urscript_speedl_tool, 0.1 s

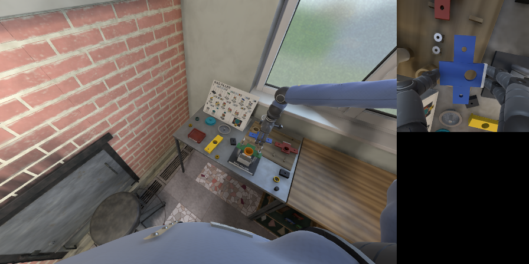R 443 783 602, 0 100 1, -43 1 -90, 93, tips 0 -59 177, 15 57 178, -15 57 178. Base. Head 2 50. Camera 1673, 0 77 64, 100 1 0

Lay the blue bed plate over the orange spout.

speedl(in_tool([-0.010, 0.020, -0.229, -0.05, 0.01, 0.10]), a=5)
rq_move(123)
set_thumb([0.000, 0.000, 0.000])
set_index([0.000, 0.000, 0.000])
set_middle([0.000, 0.000, 0.000])
set_base([0.000, 0.000, 0.00])
set_head([0.00, 0.00])
